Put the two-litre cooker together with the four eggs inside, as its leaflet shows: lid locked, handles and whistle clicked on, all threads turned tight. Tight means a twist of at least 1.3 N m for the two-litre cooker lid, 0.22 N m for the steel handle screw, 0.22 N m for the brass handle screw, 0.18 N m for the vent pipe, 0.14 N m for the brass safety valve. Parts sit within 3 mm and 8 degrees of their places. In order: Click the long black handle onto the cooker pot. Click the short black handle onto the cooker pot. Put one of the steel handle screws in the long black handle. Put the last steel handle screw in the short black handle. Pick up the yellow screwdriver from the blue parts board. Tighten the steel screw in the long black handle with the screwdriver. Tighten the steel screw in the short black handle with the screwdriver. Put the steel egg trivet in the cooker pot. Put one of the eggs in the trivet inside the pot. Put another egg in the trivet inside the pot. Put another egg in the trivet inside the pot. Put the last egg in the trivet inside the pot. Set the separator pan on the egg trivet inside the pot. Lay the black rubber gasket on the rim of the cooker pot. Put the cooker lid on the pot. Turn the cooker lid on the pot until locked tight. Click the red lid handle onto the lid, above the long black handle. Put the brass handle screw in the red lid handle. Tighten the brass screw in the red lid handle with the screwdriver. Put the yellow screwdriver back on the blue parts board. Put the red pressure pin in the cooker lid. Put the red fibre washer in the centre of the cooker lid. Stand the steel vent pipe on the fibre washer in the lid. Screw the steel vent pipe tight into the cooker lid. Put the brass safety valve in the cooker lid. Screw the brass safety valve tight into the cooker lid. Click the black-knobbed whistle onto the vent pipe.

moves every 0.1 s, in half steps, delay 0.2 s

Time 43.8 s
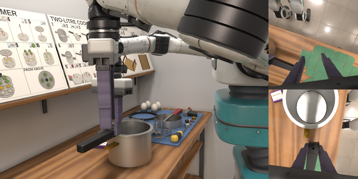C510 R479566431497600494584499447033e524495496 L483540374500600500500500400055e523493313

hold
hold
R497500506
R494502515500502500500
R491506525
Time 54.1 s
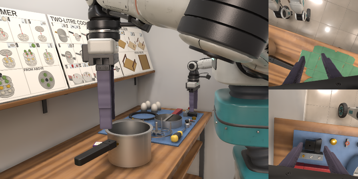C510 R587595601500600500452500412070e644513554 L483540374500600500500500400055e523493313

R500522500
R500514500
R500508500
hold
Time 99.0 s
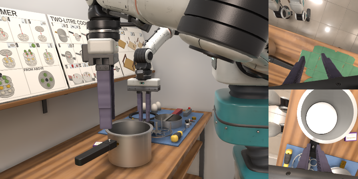C510 R508574489500600500406500533019e551472540 L483540374500600500500500400055e523493313

R534478528500428500516
R541492535502410500500e542510539
R546506538504398499500e544514538
R550512538502394500500e549536548
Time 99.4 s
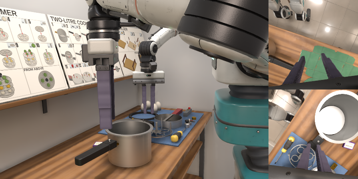C510 R513567494499600500400499490019e558471546 L483540374500600500500500400055e523493313

R550512538502392500500e554548551
R548514538502392500500
R548516538502394502500
R548520538502394502500
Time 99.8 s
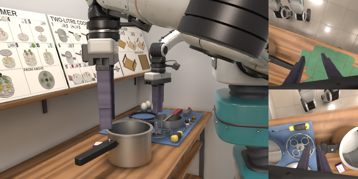C510 R524569502498600501438499422019e569478556 L483540374500600500500500400055e523493313

R548522538502392502500e571552533
R548524538502392500500
R548526538502394500500e578556522
R546530538502396502500
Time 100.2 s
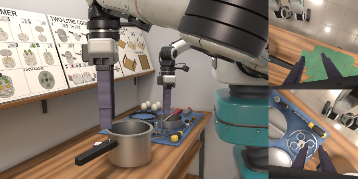C510 R534574510496600499514499401035e585488564 L483540374500600500500500400055e523493313

R541532535500404502500
R532538528500424500500
R525542519500446500500
R515536508502468500500
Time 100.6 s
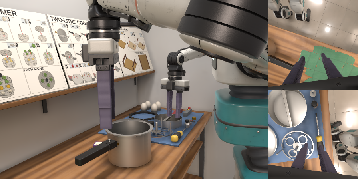C510 R544580518496600496577500436035e602500568 L484540374500600500500500400055e523493313

R508526501
R504514499
R502506500500500500500
hold
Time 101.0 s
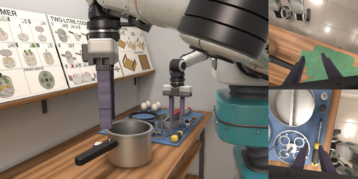C510 R547588520497600496588500452035e606503568 L483540374500600500500500400055e523493313

hold
R502506498
R505514493
R508526487500498500500
R510534484e488512502 Le500498500
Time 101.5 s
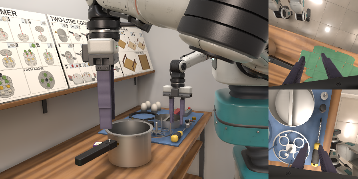C510 R547588520497600496588500452035e606503568 L483540374500600500500500400055e523493313

R510538486500498498500
R509536489
R503530494
R501524496
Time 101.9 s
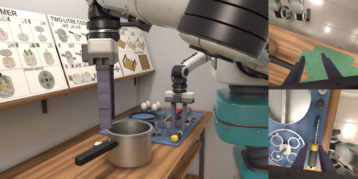C510 R549595517498600496589500454035e603505568 L483540374500600500500500400055e523493313

R502516498
R500510500
hold
hold
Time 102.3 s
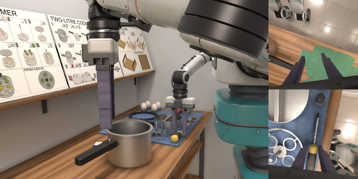C510 R550601516498600496589500454035e600506568 L483540374500600500500500400055e523493313

R500500500500500500465
hold
hold
hold
hold
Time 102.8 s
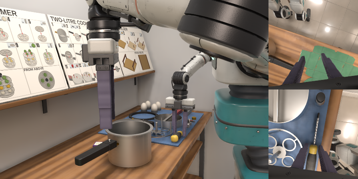C510 R550601516498600496589500454033e600506568 L483540374500600500500500400055e523493313

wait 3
R500490500 L504494512504502499500
R500478500 L508488527510504499500
R498460502 L513476551518506500500
R494442503 L518464574528510498500
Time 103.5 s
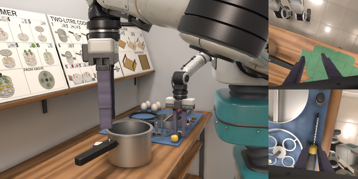C510 R550601516498600496589500454026e600506568 L484540375500600501499501400055e523493313

R489420506 L523454592536512497500
R483406506498500500500 L524448604540512496500
R478400499496498501500 L527446607542514496500e489490512
R472400486494498503500 L529444609542514494500e488492512
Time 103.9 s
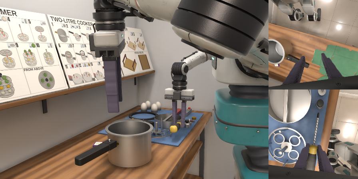C510 R548588516498600496589500454026e605504568 L487532390502598520493521402055e521492314

R466408460489496506500 L529442607542514494500e484492516
R461418435481494509500 L529444605541514492500
R456430415475492511500 L527446595539512493500
R452440402471492512500 L523454582533510493500
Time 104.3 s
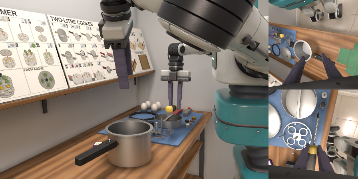C510 R543567513495599491589500455026e603500568 L494520413509587548485549414055e518490318

R445446397469492512500 L516468558523506495500
R435450396467490513500 L509480535516504496500
R431452398467490513500e438480486 L504490516
R430452401467490513500e437482482
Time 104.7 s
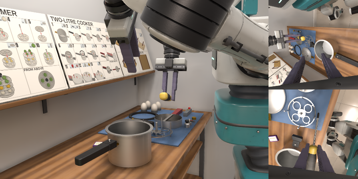C510 R532553493488595472592500461026e591494567 L499510431517573566482568429055e513490322

R428450401467492513500e437488480
R430450403467492513500e436496479
R435454412469492512500e442502478
R443462425473494510500e449508479
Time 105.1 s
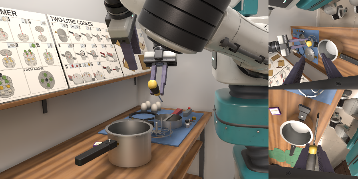C510 R517542471484585449595499468026e576490562 L499509433518571568482570431055e513490322

R460472447481496507500e464510485
R475484467488498504500e479504491
R488492486
R495498497496500501500
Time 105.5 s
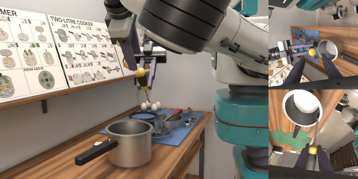C510 R506534455482573434596499474026e565490558 L499509433518571568482570431055e513490322

hold
hold
L501506506
L504514514
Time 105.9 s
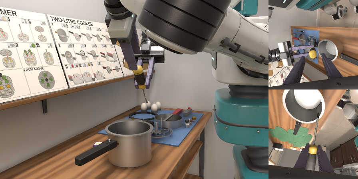C510 R504533453482570431597499474026e564491557 L499509433518571568482570431055e513490322

L505522523
L506530531
L507534535
L509536535e486502516
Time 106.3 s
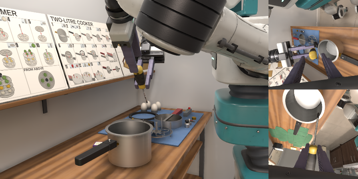C510 R504533453482570431597499474026e564491557 L500512435518571568481570431055e512491323

L509536535e486500518
L509536535e486500518
L509534533
L508530527
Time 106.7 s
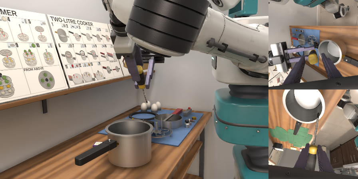C510 R504533453482570431597499474026e564491557 L502520443518571568482570431055e508491327

L507522519
L506514513
hold
hold
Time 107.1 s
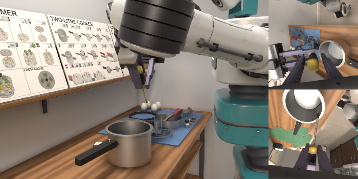C510 R504533453482570431597499474026e564491557 L504526449518571568482570431055e506492331

hold
L498500500500500500460
L498500500500502500460
L500500500500502500460
L502500500500500500460
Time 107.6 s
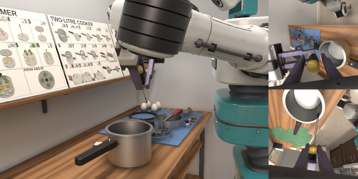C510 R504533453482570431597499474026e564491557 L504527450518571568482570431055e505492332

L502500500500500500471
hold
hold
hold
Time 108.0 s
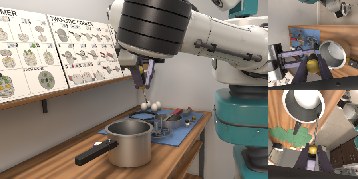C510 R505533453482570431597499474026e564491557 L504527450518571568481570432029e505492332

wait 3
L502500500
hold
hold
R498500500500500500540
R498500500500500500540
R500500500500500500540
R500500500500500500540
hold
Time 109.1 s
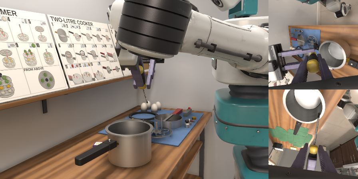C510 R504533453482570431597500474045e564491557 L504527450519571568481570431029e505492332

hold
R503496504
R506488511
R508474525
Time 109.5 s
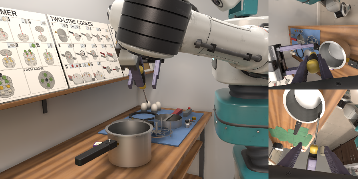C510 R504533453482570431597499474075e564491557 L504527450519571568481570431029e505492332

R509460539
R513458553500502500500
R519466564500504500500
R522490572502506500500e566506525 L498500500500492500500
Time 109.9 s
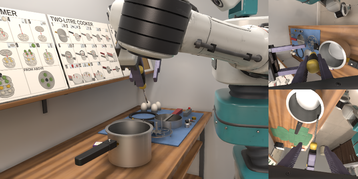C510 R506526459482570431597500474075e568490559 L504527450519571568481570432029e505492332

R525520579502510500500 L494500501498482500500
R526544585500514500500 L486502498494464501500
R528562589500516500500 L477506497490442499500
R528566585500516500500 L471506496488428498500
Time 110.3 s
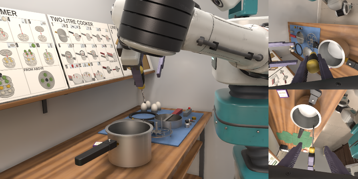C510 R511526476477571433595500468075e583493565 L503527450512572569488570429029e506491331

R527560575502514500500 L471504494485422496500e503428534
R522556572502512498500 L473504492487420494500e499422553
R522558574502514498500 L472506490487414492500e496420573
R523566578502516500500 L470508486486406490500e495420598
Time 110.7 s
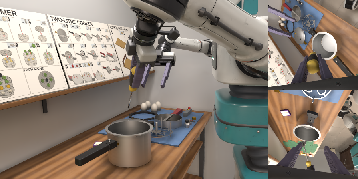C510 R517540493469570436590500457075e604502568 L497529449478579558529562427029e508480333

R519574564500514500500 L472506484488400488500e499424611
R505580540500512500500 L475506483492396485500e506438614
R491582507 L477508483496394482500e507456608
R479580479502504500500 L481508482498394482500e507474596
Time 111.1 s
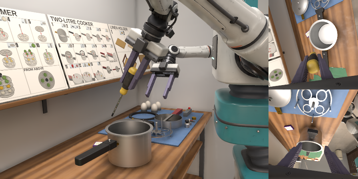C510 R521555508463570439585500448075e619505566 L491530446455586524576551460029e507463353

R478566471 L484506486501394482500e503490582
R484546474 L486506488506394483500e501502566
R490524485 L488506489510396484500e497508549
L491506493512396486500e495512535
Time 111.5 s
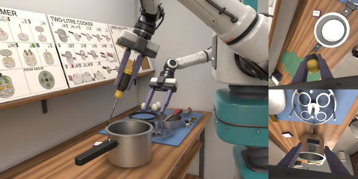C510 R517571504461571441584500446075e614506567 L487532443464592488587538530029e508457375

R500500498 L491506495514396488500e493512521
L490506499515396492500
R500500500 L486506502518396496500
L484506502518396500500
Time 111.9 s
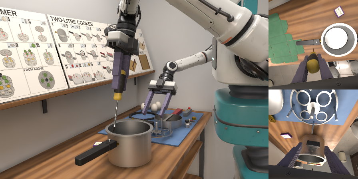C510 R516573503461571441584500445075e611507567 L485533441489597478542525587029e507459383

L482506502519394503500
L482506504519394505500
L482504504517402508500e510482472
L482506502513412508500
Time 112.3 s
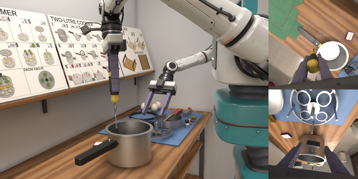C510 R516573503461571441584500445075e611507567 L481535442503599489465511593029e506461380

L484506502509432507500
L490506501505456505500
L494504501503476504500
hold
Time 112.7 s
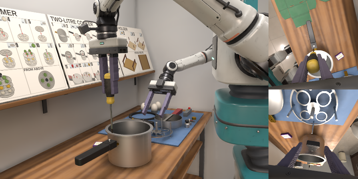C510 R516573503461571441584500445075e611507567 L478536443501600500419501558029e508457375

hold
R500500498
R497506494
R492512489
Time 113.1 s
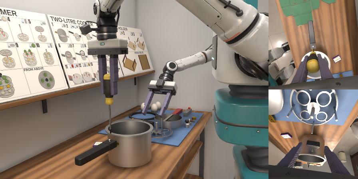C510 R516573503461571441584500445075e611507567 L477537442500600501415500553029e508457375

R487522480
R484528474500500498500
R484528474
R485526478
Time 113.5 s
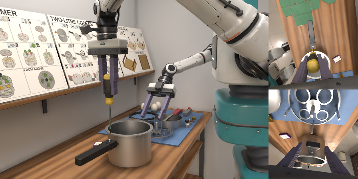C510 R514576500461571441584500445075e608507568 L477536443500600501415500553029e508457375

R490520483
R495512491
R497504496
hold
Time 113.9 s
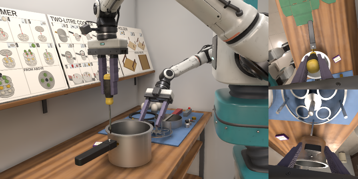C510 R512581495462571441584499445075e601509568 L477537443500600500415500553029e508457375

R500500500
R500500500500500500460
R500500500500500500460
R500500500500500500460
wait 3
R500500500500500500460
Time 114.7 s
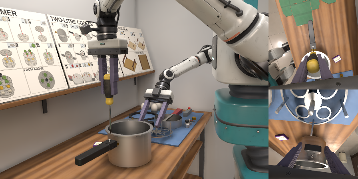C510 R511582495462571441584500445071e600509568 L477537443500600500415500553029e508457375

R500500500500500500490
R500500500500500500490
R500500500500500500490
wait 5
L500500498500496500500
L497502496500494500500
L497506494500492500500
L497512492498490500500
